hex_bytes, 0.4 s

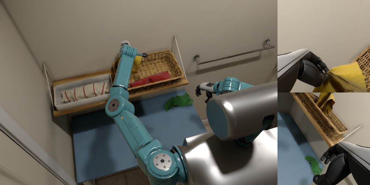R 325 953 694, 0 100 0, -57 0 82, 44, tips 15 17 124, 21 76 125, 4 77 125. L -97 803 898, -8 95 31, 24 32 -92, 0, tips 16 -42 122, 22 -57 124, 3 -56 124. Base. Camera 1386, -3 79 61, 100 3 0

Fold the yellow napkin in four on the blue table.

8008008008008008008A78008008008008008008008008008598628D47D0804802FFF800800800800800800800800800800800800
